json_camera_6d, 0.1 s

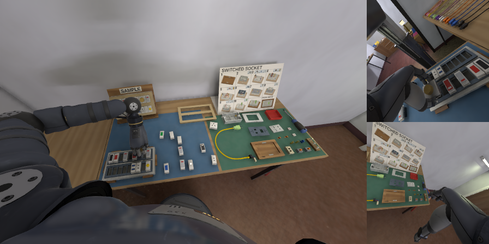R 528 86 317, 0 60 80, 46 -71 53, 96, tips 15 -12 123, 21 106 124, 4 106 125, -13 107 122, -28 104 102. L -213 133 605, 0 60 80, -16 -79 59, 41, tips 15 -18 124, 24 -74 125, 6 -74 125, -10 -42 58, -22 -41 52. Base. Camera 657, 0 -60 -80
{"right": {"position": [0.528, 0.086, 0.317], "rotation": [-0.889, -0.366, 0.275, 0.458, -0.711, 0.533], "gripper": 0.096, "thumb": [0.015, -0.012, 0.123], "index": [0.021, 0.106, 0.124], "middle": [0.004, 0.106, 0.125], "ring": [-0.013, 0.107, 0.122], "little": [-0.028, 0.104, 0.102]}, "left": {"position": [-0.213, 0.133, 0.605], "rotation": [-0.987, 0.127, -0.096, -0.159, -0.793, 0.587], "gripper": 0.041, "thumb": [0.015, -0.018, 0.124], "index": [0.024, -0.074, 0.125], "middle": [0.006, -0.074, 0.125], "ring": [-0.010, -0.042, 0.058], "little": [-0.022, -0.041, 0.052]}, "base": [0.000, 0.000, 0.000]}

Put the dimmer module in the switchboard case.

{"right": {"position": [0.529, 0.086, 0.318], "rotation": [-0.889, -0.366, 0.275, 0.458, -0.711, 0.534], "gripper": 0.096, "thumb": [0.015, -0.012, 0.123], "index": [0.021, 0.106, 0.124], "middle": [0.004, 0.106, 0.125], "ring": [-0.013, 0.107, 0.122], "little": [-0.028, 0.104, 0.102]}, "left": {"position": [-0.223, 0.144, 0.612], "rotation": [-0.990, 0.113, -0.088, -0.143, -0.791, 0.594], "gripper": 0.026, "thumb": [0.015, -0.026, 0.123], "index": [0.023, -0.069, 0.125], "middle": [0.006, -0.071, 0.124], "ring": [-0.010, -0.042, 0.057], "little": [-0.021, -0.041, 0.052]}, "base": [0.000, 0.000, 0.000]}
